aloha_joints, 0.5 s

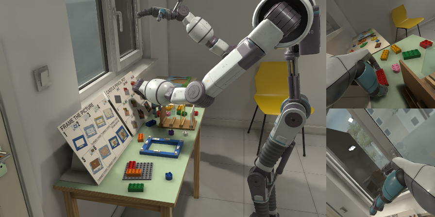R joints 55 20 -11 92 74 -55 43, 822 -79 1348, 7 98 -21, 98 -3 19, 119, tips 21 -14 152, 30 130 154, 6 130 155. L joints 49 13 -34 57 69 -76 -63, 721 40 762, -16 -7 -98, -19 98 -4, 37, tips 21 -17 153, 21 -95 155, 9 -54 82. Torso joints 558. Camera -134 1556 1510, 44 -81 -38, -89 -46 -3
[0.851, 0.231, -0.590, 0.995, 1.213, -1.328, -1.092, 0.31, 0.021, -0.017, 0.153, 0.021, -0.095, 0.155, 0.009, -0.054, 0.082, 0.952, 0.352, -0.195, 1.612, 1.293, -0.961, 0.753, 1.00, 0.021, -0.014, 0.152, 0.030, 0.130, 0.154, 0.006, 0.130, 0.155, 0.558]

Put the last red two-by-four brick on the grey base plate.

[0.805, 0.303, -0.549, 1.257, 1.156, -1.334, -0.796, 0.19, 0.022, -0.033, 0.151, 0.023, -0.081, 0.153, 0.009, -0.056, 0.078, 0.952, 0.353, -0.195, 1.615, 1.291, -0.961, 0.755, 1.00, 0.021, -0.014, 0.152, 0.030, 0.130, 0.154, 0.006, 0.130, 0.155, 0.558]
